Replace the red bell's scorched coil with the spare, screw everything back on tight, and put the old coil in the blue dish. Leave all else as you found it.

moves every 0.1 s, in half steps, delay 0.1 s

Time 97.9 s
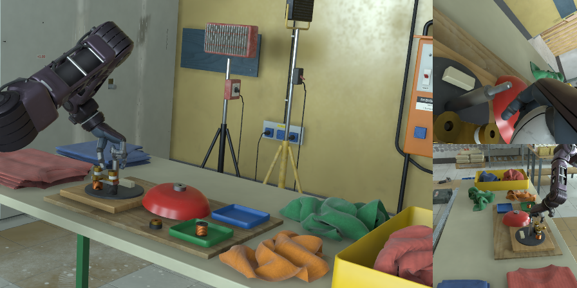C512 R438601627510597476591500541024t513514605i513564605m505537563r491534556l482533550e440520580

R496514498
R498524499i500495500
R498520499t500505500i500495500
Rt500504500i500495500
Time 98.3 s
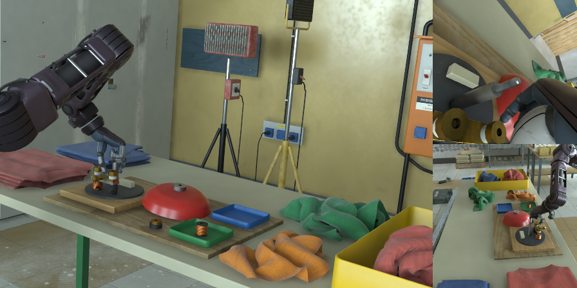C512 R438604627510597476591500540016t513520605i513560605m505537562r491534556l482533550e440521581

Rt500504500i500495500
R498498499501498498500t500499500i500495500
R498500499500492500500t501511497i502488497m500500499r500500499l500500499
R498500499500488500500t502524491i504477491m500500497r500500497l500500498
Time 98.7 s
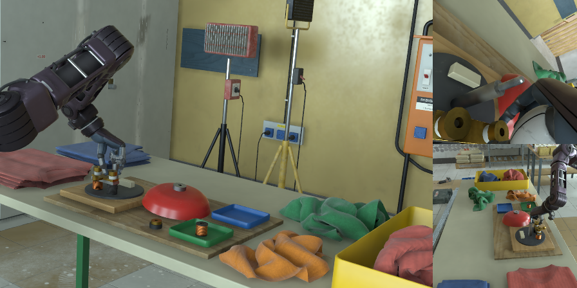C512 R438605627511597476591500543012t513522605i513555606m505537562r491534555l482533550e440522581

R496498498500482500500t504534485i506469484l501500498
R496498498500478500500t503532485m500500497l501500498
R496498498500472500500t503533485i505469484m500500497r500500498l501501498
R496498498500468500500r500500498
